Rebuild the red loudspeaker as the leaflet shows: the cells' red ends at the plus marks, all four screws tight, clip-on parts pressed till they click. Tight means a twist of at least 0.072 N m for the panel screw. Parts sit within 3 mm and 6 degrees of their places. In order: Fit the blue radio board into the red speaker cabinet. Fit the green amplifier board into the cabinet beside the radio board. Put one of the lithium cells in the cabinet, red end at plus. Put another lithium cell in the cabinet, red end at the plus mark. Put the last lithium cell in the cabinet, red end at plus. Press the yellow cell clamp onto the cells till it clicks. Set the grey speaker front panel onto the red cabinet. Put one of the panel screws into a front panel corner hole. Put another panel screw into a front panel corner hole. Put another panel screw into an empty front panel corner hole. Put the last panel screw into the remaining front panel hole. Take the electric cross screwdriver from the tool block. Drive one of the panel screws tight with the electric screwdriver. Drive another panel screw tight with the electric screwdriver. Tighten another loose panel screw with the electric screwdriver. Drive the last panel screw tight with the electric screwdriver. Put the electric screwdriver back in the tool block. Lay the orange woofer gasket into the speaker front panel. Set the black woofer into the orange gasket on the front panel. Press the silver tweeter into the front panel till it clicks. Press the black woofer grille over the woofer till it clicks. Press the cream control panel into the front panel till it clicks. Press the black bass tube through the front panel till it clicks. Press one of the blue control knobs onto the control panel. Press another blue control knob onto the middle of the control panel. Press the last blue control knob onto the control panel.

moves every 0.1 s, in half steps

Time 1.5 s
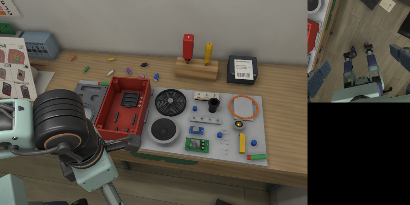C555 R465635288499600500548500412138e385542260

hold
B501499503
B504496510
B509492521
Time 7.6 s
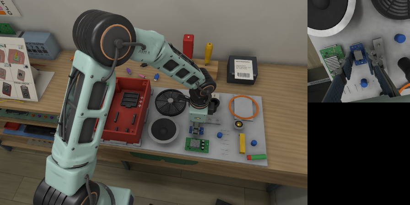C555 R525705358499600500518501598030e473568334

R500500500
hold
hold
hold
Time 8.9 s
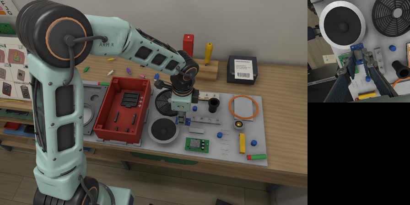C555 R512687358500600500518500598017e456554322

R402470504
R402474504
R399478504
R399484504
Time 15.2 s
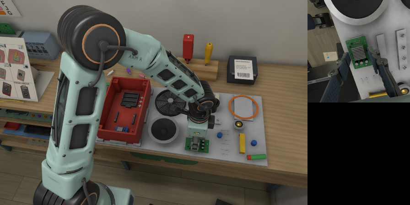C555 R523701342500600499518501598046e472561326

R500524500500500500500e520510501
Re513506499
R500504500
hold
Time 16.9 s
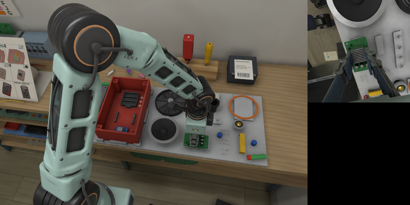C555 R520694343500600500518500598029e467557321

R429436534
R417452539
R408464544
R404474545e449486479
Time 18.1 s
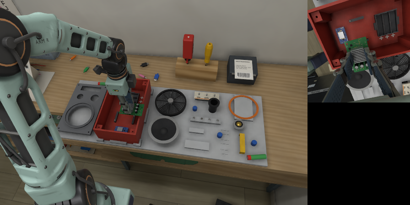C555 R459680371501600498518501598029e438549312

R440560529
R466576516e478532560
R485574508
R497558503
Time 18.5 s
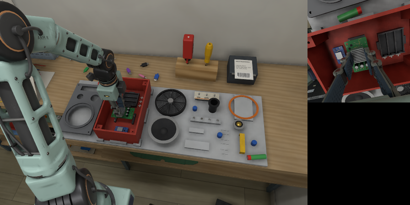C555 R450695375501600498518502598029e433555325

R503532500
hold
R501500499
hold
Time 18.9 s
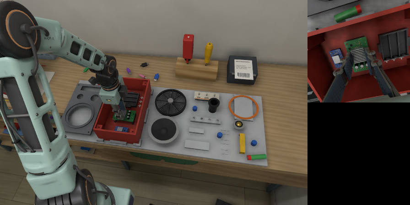C555 R451699375500600499518501598029e433557328

hold
R499504499
R499510499
R500512500
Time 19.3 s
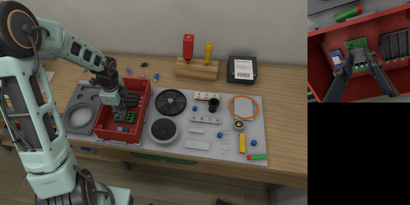C555 R450700375500600499518501598029e433558328

R500512500
R500512500
R500512500
hold
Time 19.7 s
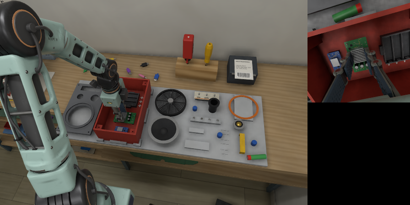C555 R450703375500600499518501598029e434559330

hold
R500502500500502500510
R500502500500502500509
hold
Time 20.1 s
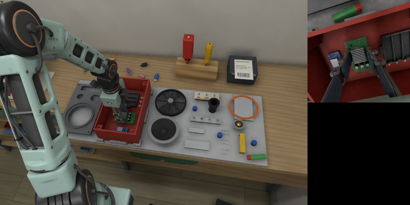C555 R450703375500600499519501598038e434559331

hold
hold
hold
R500476500
R497448500
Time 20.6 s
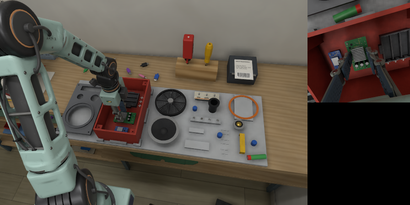C555 R450699375500600499519501598038e433558329

R486428502
R471422507500498500540
R450430513
R430444517e472486466
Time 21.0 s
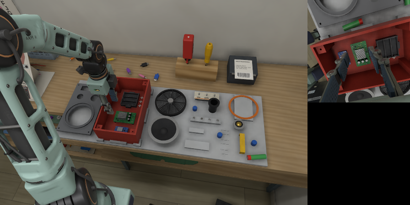C555 R442683377500600500518500598057e432551317

R417466521
R408486523
R415512519
R427534517
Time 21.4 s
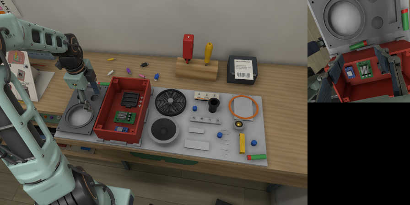C555 R425681381501600499518501598078e424552316

R450558513
R470574508
R487570504
R497550500
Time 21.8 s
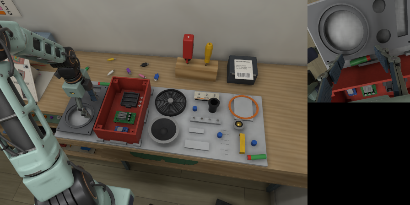C555 R418697383501600499518501598078e418559326

R501526499
hold
hold
hold
R520498493e506496498
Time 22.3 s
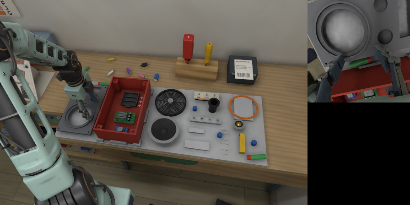C555 R418699383500600499518501598078e418560328

R541500485e516492497
R541512485e518498505
R529524490e513506512
R513528494499502501500e505512517
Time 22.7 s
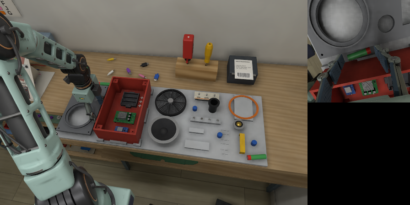C555 R425701380500600499518501598078e422560329

R506526498
R500514500500500500500
R500504500
R500500500
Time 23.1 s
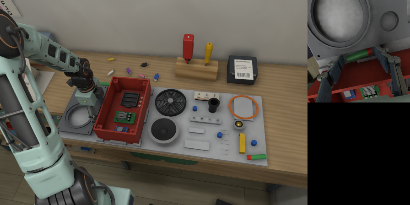C555 R426705380500600499518501598078e422562331

R500500500500500500481
hold
hold
hold
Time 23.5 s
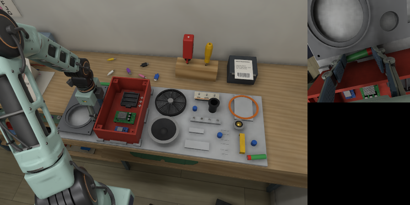C555 R426705380500600499518501598065e422562331

hold
hold
R500500500500500500493
R500500500500500500504
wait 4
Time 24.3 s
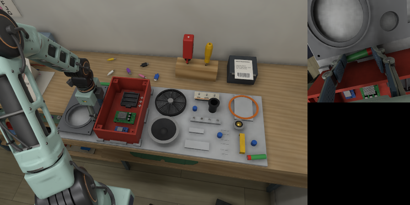C555 R426705380500600499518501598064e422562331

R500474500
R500444500
R501420499
R503406500
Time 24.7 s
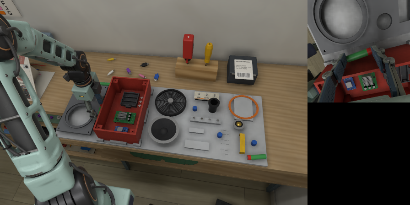C555 R426697380500600499518501598064e423556324

R507400505500508500500
R514404509499518499500
R526422520499536499500
R538446531500554500500e499498496
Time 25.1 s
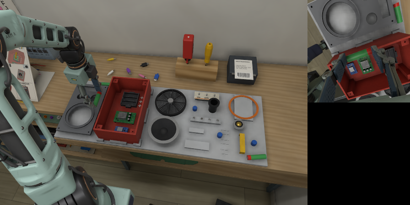C555 R428676381500600500528501596064e427550313

R545476535499562501500
R545500535499562499500
R547516538499564499500
R546524537500564500500
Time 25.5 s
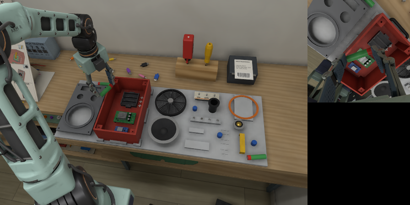C555 R439672390500600498573501568064e425553319

R548530535501564499500
R546534537501564499500
R546540537503566500500
R546546537503566500500e490544555
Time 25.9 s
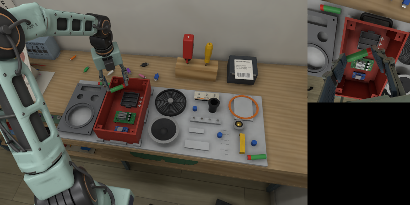C555 R449680398499600499597501524064e424560331

R545554535501562499500
R539564532500556500500
R527562521500536500500
R514550509501518499500
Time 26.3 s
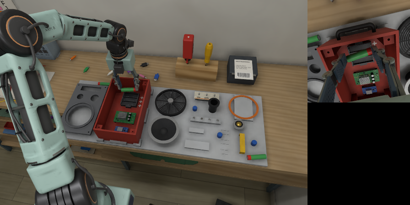C555 R457691405499600498599501486064e423572343

R503526503
R500508500
hold
hold
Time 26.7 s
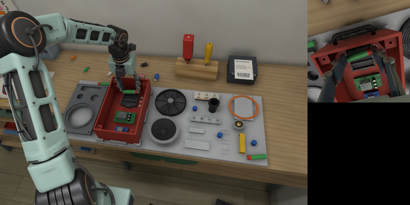C555 R458696405500600499598500482064e423573345

R501494499500506500500
R501490499501514501500
R500498500501514501500
R500508500500512500500
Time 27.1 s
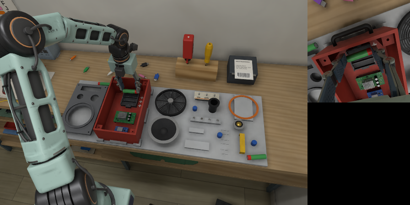C555 R458696405499600500596501473064e423573344

R500508500
R500502500500502500500
R499500499
hold
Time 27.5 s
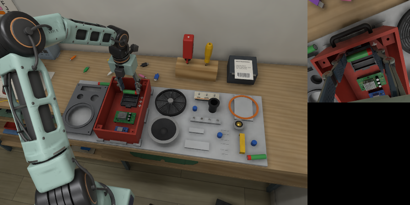C555 R458697405499600500596500471064e423573345

hold
hold
R500504500
R500510500
R500510500
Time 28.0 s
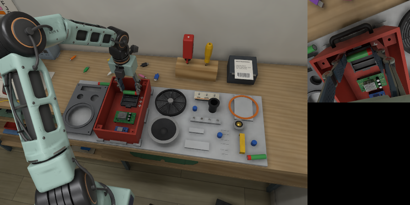C555 R458698405499600500596500471064e423574345

R500508500
R500512500
R501514501
R501512501
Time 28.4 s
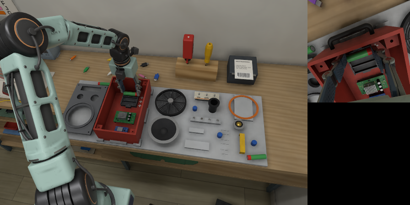C555 R458701405499600500596500471064e423575346

R500510500
hold
hold
hold
R500500500500500500510
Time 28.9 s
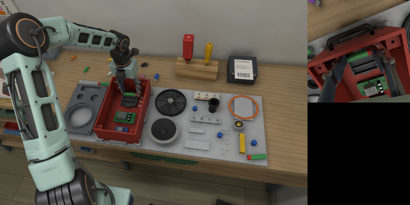C555 R458702405499600500596500471064e423576347

R500500500500500500505
hold
hold
hold
hold
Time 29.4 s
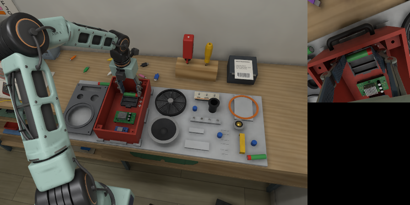C555 R458702405499600500596500471069e423576347

R500472500
R501442499e491474475
R507422493500504500500
R516420488500512500500
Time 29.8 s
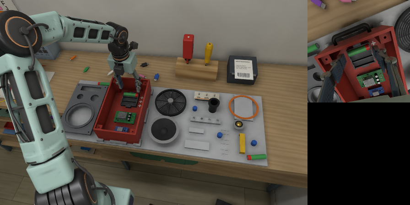C555 R459691405499600500595501470069e422571342

R540432475500528500500
R562448458497542500509
R577472448497552500500
R587488444500558500500e519492494
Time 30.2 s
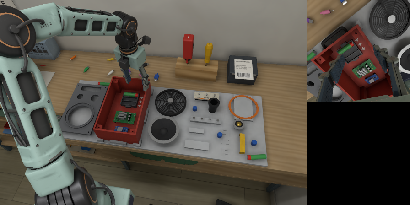C555 R471679396500600500582500443078e426564336

R587500444500558500500e520500504
R585508443497558500500e523504511
R587514441497558500500e527508516
R587516441500558500500e530512519
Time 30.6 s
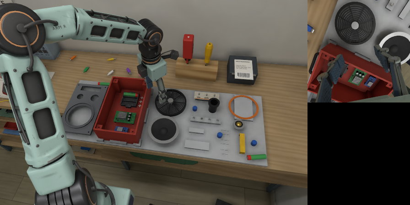C555 R490680384499600500550500413078e431565338

R588514443500558500500
R585514443499558499500
R584516444499558499500
R587516441499558499500
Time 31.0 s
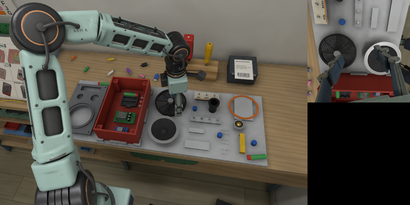C555 R509684371499600500506500400078e440568343

R588514443500558500500
R587514444500558500500e552532526
R585516443499558499500
R584516444499558499500
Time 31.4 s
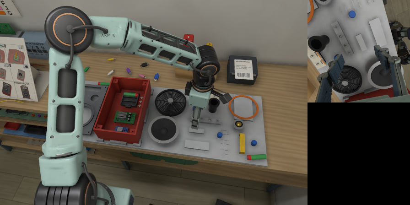C555 R529687359499600500463499407078e453575348

R587516441500560497500
R588516443500558497500
R585516443500558500500e572544508
R585516443500558500500
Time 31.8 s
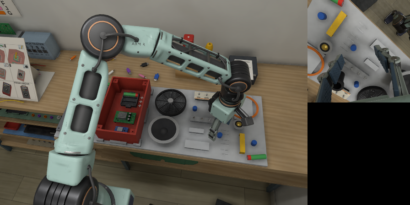C555 R545690348499600500429499429078e468584350

R588516440499558499500
R584516444500556497500
R582520445500556497500
R579524448500554500500e573552480
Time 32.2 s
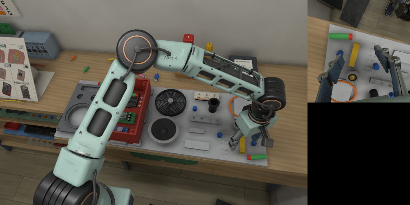C555 R567694334499600499404499472078e486594348

R566526457501544499500e559548482
R546524470500530497500
R519512486500514497500
hold
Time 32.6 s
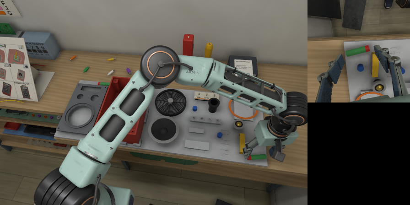C555 R577699327499600500400499496078e496602345

hold
hold
R503514503
R504528504
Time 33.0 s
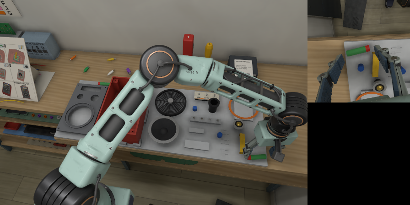C555 R577700327499600500400499496078e496602345

R503530503
R501522501
R500512500
hold
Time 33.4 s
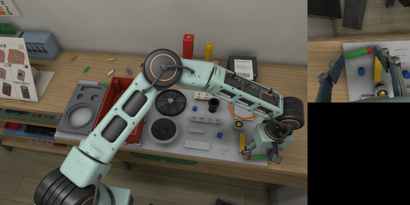C555 R578705328499600500400499496078e497605345

hold
R500500500500500500481
hold
hold
hold
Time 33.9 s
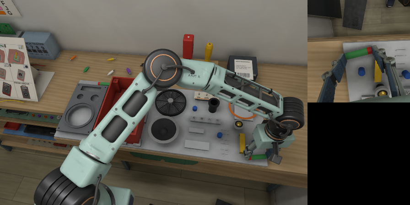C555 R578705328499600500400499496064e497605345

hold
hold
R500500500500500500493
R500500500500500500504
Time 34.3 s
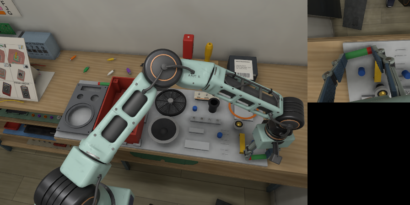C555 R578705328499600500400499496064e497605345

hold
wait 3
R497478500500498500500
R491456505500494500500
R468450518500478500500
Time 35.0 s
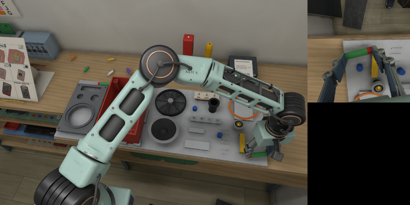C555 R576699329500600500400500492064e496602345

R444458534499460499500
R424464547497448500500e425452527
R416470550499442501500e422456524
R413476553500440503500
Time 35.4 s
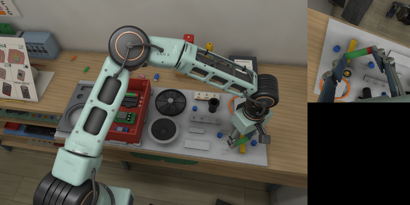C555 R559691339501600500412501453064e480590349

R412478552500440503500
R412480552499440501500
R409480554499436501500
R411482553499438501500e425460491
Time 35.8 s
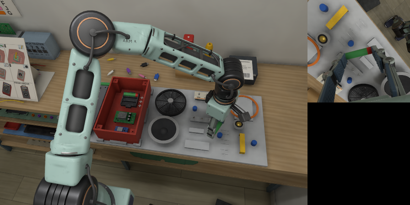C555 R539687350501600499444500417064e462579349

R413482553500440503500e430466487
R413482553500440503500
R411482553499438501500
R412482552499440501500
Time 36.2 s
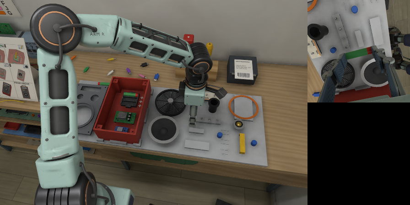C555 R522684360501600499482499402064e447570344

R412482554500440503500
R410482556501438501500e449472473
R413482553500440500500e453478475
R411482553499438501500e461478471
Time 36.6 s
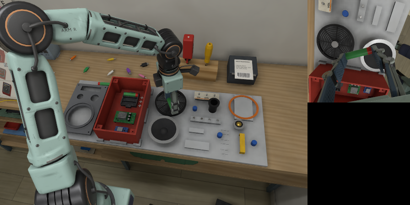C555 R502680372501600499529499404064e435564338

R412484552500438503500e466482471
R412484554501438501500
R410486556501438501500
R408492556500438500500
